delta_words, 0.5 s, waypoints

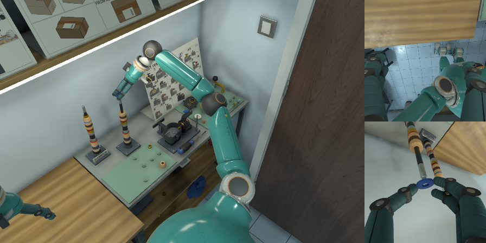R -249 726 906, -62 78 -9, -10 -19 -98, 23, tips 0 -21 145, 12 21 147, -12 18 145. L -376 662 296, 0 100 0, 77 0 64, 126, tips 0 75 145, 12 -74 147, -12 -74 147. Base. Camera 1058, 1 70 72, 100 -1 0

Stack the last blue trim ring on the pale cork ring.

R down 33 tipnear 1 close 15t500504499i500493498m500500500 L right 0
